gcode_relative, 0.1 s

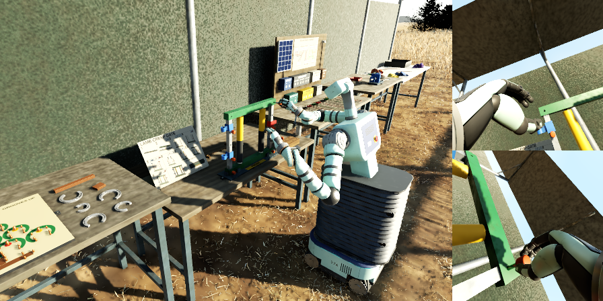R 570 68 395, 100 1 1, -1 50 87, 13, tips 13 27 104, 20 52 105, 5 53 104. L 351 511 354, 90 -39 -22, -33 -24 -91, 33, tips 13 -17 104, 20 -62 105, 6 -62 105. Base. Camera -431 1655 883, 63 -66 -41, -73 -68 -2

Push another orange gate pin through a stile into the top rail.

T1 G91 G1 X6.0 Y0.0 Z0.1 A0.0 B0.0 C0.0 S0.0
T1 M100 (thumb) -1.6 -1.0 0.0
T1 M100 (index) -0.2 -0.9 -0.6
T2 G91 G1 X0.0 Y0.0 Z0.0 A0.0 B0.0 C0.0 S32.7
